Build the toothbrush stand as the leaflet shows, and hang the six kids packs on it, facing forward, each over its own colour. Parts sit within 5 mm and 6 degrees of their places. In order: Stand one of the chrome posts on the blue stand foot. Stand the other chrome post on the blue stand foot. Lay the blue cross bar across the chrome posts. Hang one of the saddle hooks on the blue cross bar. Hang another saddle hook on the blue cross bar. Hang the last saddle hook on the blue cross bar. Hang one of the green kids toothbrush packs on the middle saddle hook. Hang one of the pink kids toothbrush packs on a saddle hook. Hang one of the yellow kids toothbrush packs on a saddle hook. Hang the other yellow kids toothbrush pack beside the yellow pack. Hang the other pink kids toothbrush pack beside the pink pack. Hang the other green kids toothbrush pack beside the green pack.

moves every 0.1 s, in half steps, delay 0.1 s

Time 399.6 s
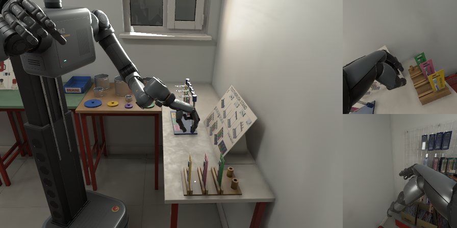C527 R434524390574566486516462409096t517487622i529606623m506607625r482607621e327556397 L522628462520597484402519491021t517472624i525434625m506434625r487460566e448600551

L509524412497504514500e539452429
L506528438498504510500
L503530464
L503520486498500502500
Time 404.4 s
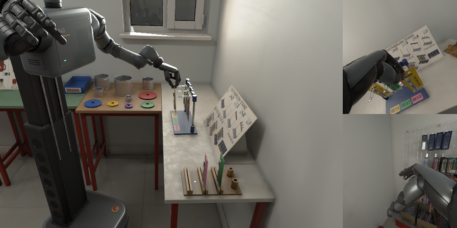C527 R434524390574566486517462409096t517487622i529606623m506607625r482607621e327556397 L506617560522596483403521492000t516459623i524446624m506446624r487458557e401577620

L474532601502498494500
L474530599500498494500
L476530599500498494500
L482528595500498494500
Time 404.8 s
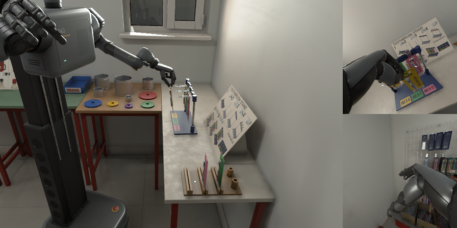C527 R434524390574566486517462409096t517487622i529606623m506607625r482607621e327556397 L500623582527595484404526491000t516459623i524446624m506446624r487458557e384569621

L491524590500498496500
L501522582502498496500
L511518572
L516514555
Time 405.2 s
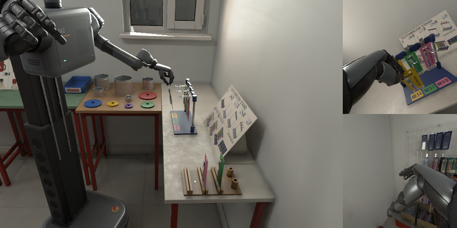C527 R434524390574566486517462409096t517487622i529606623m506607625r482607621e327556397 L499629601530594486405529491000t516459623i524446624m506446624r487458557e377565621

L519510537
L511504520
L504500506
hold
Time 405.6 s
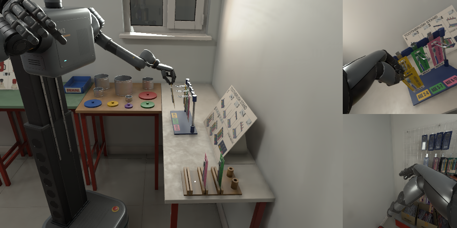C527 R434524390574566486517462409096t517487622i529606623m506607625r482607621e327556397 L502631609530594486405529491000t516459623i524446624m506446624r487458557e381563623

hold
hold
hold
L514500503500502496500
L526500507500506494500
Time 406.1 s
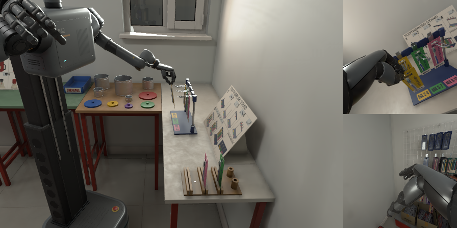C527 R434524390574566486516462409096t517487622i529606623m506607625r482607621e327556397 L502630608530594486405529491000t516459623i524446624m506446624r487458557e381563623

L528502507
L526504505
L524506503
L522504501t508465480i498521489r500499499
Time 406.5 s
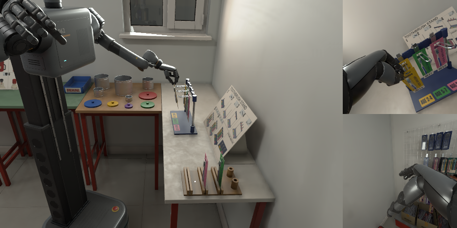C527 R434524390574566486517462409096t517487622i529606623m506607625r482607621e327556397 L507631610532593485405531493000t516459623i524446624m506446624r487458557e386564624

L512502500
hold
hold
hold
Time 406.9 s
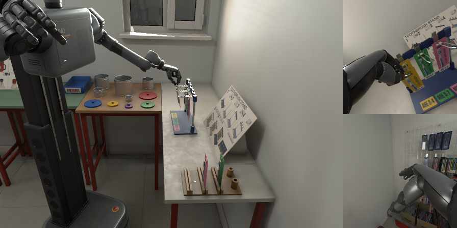C527 R434524390574566486517462409096t517487622i529606623m506607625r482607621e327556397 L510632610532593485405531493000t517459623i524446624m506446624r486457556e389565625

hold
hold
L512498500500498506500
L526496501500496512500
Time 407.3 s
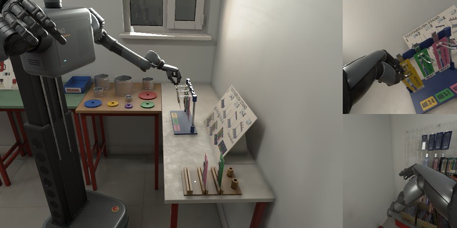C527 R434524390574566486517462409096t517487622i529606623m506607625r482607621e327556397 L510632610532593485405532493000t517459623i524446624m506446624r486457556e389565625

L530496501500496512500e549464520
L522498501500498510500
L512498502
hold
